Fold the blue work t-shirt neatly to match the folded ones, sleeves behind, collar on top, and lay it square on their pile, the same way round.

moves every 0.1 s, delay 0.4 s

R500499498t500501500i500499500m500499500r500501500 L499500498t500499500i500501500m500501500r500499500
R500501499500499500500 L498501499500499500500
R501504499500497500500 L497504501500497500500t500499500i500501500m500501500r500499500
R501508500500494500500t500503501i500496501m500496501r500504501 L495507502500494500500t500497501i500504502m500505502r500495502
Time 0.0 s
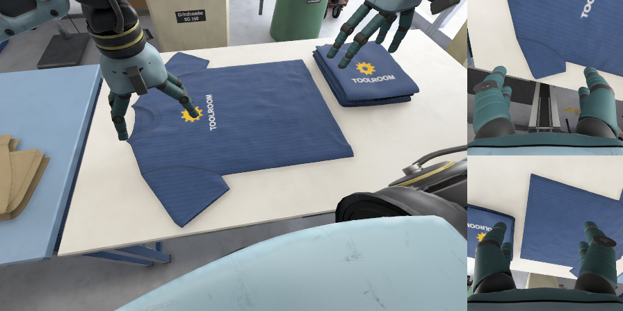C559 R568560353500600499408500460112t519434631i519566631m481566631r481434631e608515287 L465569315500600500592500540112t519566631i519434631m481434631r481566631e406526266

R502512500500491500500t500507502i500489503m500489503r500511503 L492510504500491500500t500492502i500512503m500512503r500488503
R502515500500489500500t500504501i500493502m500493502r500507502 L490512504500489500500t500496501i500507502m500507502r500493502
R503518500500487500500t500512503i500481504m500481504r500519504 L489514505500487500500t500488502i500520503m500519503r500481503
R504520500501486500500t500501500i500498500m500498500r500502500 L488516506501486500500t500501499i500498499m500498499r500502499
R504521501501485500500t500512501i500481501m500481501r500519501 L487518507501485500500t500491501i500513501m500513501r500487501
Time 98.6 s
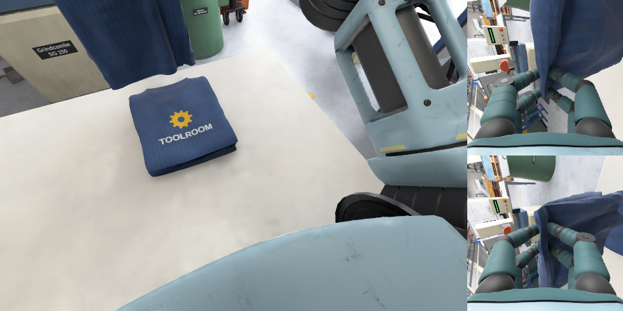C559 R453530402467559574524581446003t517489629i519508628m481509629r481489630e532517318 L410530383467559574524581446002t519509628i519491629m481491629r481508628e417515267

hold
hold
hold
hold
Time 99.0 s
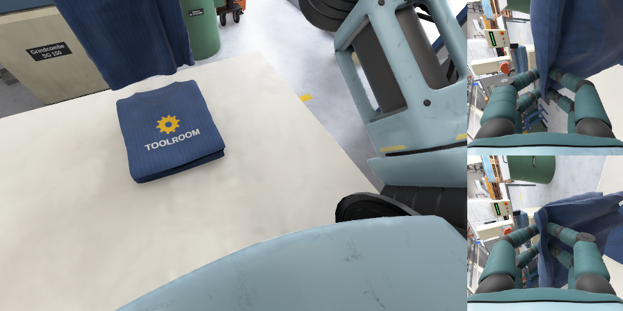C559 R453530402467559574524581446003t517489629i519508628m481509629r481489630e531517318 L410530382467559574524581446002t519509628i519491629m481491629r481508628e417515267

hold
hold
hold
hold
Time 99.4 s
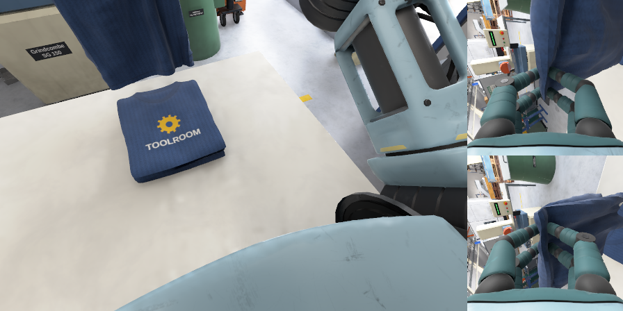C559 R453530402467559574524581446003t517489629i519508628m481509629r481489630e533517319 L410530383467559574524581446002t519509628i519491629m481491629r481508628e418515268

hold
hold
hold
hold
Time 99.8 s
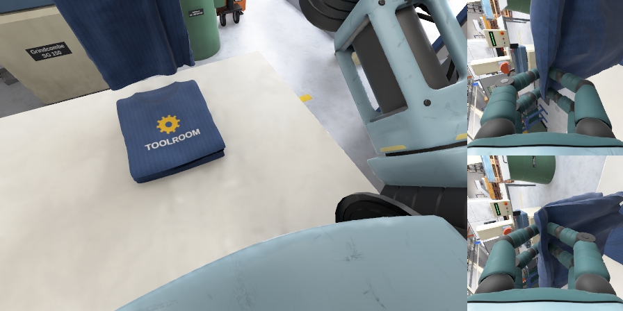C559 R453530402467559574524581446003t517489629i519508628m481509629r481489630e532517319 L410530383467559574524581446002t519509628i519491629m481491629r481508628e418515267

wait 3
R500500500 L499500500
R499501502501500501500 L498501502501500500500
R497502504502500501500 L497503504502500501500
R495503506503500501500 L496503506
R495504507503501501500 L495504508503500502500
R494505509503501502500 L494505509503500502500
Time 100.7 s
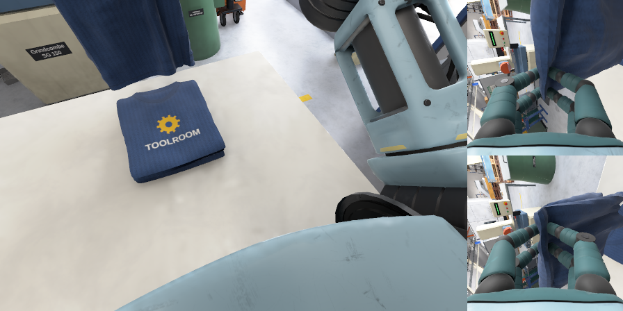C559 R453530402467559574524581446003t517489629i519508628m481509629r481489630e532517319 L410530383467559574524581446002t519509628i519491629m481491629r481508628e418515268

R494505510503501502500 L493506510504500502500
R494506510504500502500 L493506510i500534475
R494506509 L493506509503501501500
R495507508503500501500 L494506508503501501500
